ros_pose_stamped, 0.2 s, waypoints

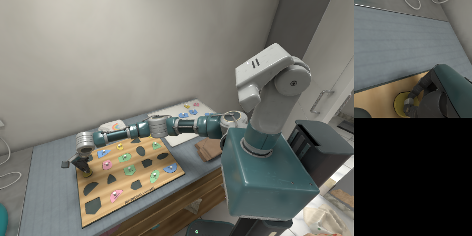R 736 -129 38, -16 3 -99, 96 -23 -16, 2, tips 15 35 125, 16 58 126, 7 45 65, -10 42 57, -22 41 53. Base. Camera 246 315 735, 6 -80 -60, -100 -9 2
pose: {position: {x: 0.7359, y: -0.1293, z: 0.0380}, orientation: {x: -0.783, y: -0.617, z: 0.053, w: 0.061}}
gripper: {position: 0.0016}
thumb: {thumb_x: 0.0151, thumb_y: 0.0347, thumb_z: 0.1246}
index: {index_x: 0.0157, index_y: 0.0580, index_z: 0.1261}
middle: {middle_x: 0.0065, middle_y: 0.0447, middle_z: 0.0648}
ring: {ring_x: -0.0104, ring_y: 0.0420, ring_z: 0.0575}
little: {little_x: -0.0218, little_y: 0.0411, little_z: 0.0526}
base: {forward: 0.0000, left: 0.0000, turn_left: 0.000}

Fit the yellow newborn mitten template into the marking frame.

pose: {position: {x: 0.7384, y: -0.1295, z: 0.0346}, orientation: {x: -0.785, y: -0.618, z: 0.038, w: 0.038}}
gripper: {position: 0.0001}
thumb: {thumb_x: 0.0153, thumb_y: 0.0430, thumb_z: 0.1223}
index: {index_x: 0.0168, index_y: 0.0498, index_z: 0.1236}
middle: {middle_x: 0.0065, middle_y: 0.0447, middle_z: 0.0651}
ring: {ring_x: -0.0106, ring_y: 0.0422, ring_z: 0.0572}
little: {little_x: -0.0212, little_y: 0.0402, little_z: 0.0533}
